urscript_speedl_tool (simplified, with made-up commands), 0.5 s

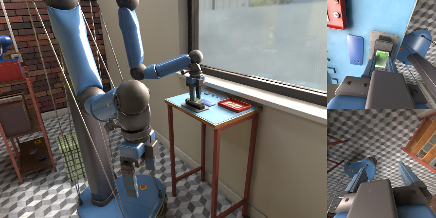R -78 384 452, 0 100 0, -38 0 -93, 94. L 154 434 1155, 0 100 0, -85 0 -52, 33. Base. Camera 495, -2 39 92, 100 6 0

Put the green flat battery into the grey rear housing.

right: speedl(in_tool([0.000, 0.000, 0.000, 0.00, 0.00, 0.00]), a=5)
right: rq_move(0)
left: speedl(in_tool([0.001, 0.000, 0.010, 0.00, 0.00, 0.00]), a=5)
left: rq_move(193)
set_base([0.000, 0.000, 0.000])
